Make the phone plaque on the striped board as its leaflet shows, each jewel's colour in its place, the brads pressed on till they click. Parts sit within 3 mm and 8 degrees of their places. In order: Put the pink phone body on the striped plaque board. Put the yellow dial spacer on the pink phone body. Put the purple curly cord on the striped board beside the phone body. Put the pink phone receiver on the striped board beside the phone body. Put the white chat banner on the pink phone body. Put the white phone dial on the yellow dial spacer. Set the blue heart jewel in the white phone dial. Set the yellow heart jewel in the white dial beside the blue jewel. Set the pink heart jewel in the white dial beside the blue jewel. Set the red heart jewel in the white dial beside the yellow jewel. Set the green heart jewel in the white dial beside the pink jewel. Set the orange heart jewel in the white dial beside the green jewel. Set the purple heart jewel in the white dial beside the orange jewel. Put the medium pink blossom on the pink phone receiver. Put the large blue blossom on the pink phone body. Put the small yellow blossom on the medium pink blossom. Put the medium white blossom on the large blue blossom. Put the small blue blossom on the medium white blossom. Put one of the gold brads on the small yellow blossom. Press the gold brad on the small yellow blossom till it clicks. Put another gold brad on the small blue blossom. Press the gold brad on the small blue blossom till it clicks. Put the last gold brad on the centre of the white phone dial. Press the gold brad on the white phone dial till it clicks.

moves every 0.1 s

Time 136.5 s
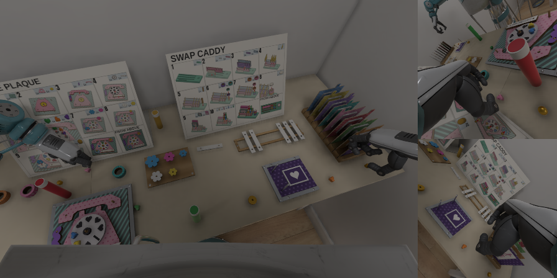C557 R598608304499600500449500586016t517525607i517568608m506544574e628566215 L397639313501600500402501521014t517473606i517433608m507457574e374555262 E500557

hold
hold
L500500500
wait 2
L500501500
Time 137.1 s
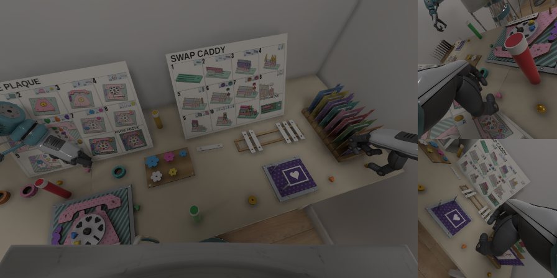C557 R598609304499600500449500586016t517525607i517568608m506544574e628566215 L396640313501600500402501519014t517473606i517433608m507457574e375556262 E500557

L500504500
L500506500
L500506500
L500505500500501500500
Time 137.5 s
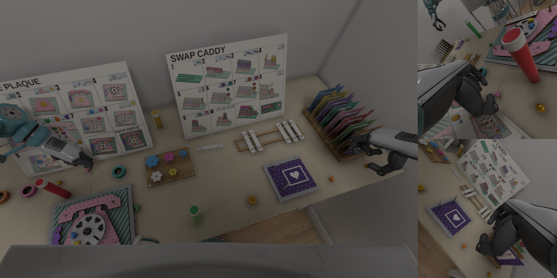C557 R598609304499600500449500586016t517525607i517568608m506544574e628566215 L396642313501600500402501519014t517473606i517433608m507457574e375557263 E500557

L500505500
L500506500500501500500
L500506499
L500506499
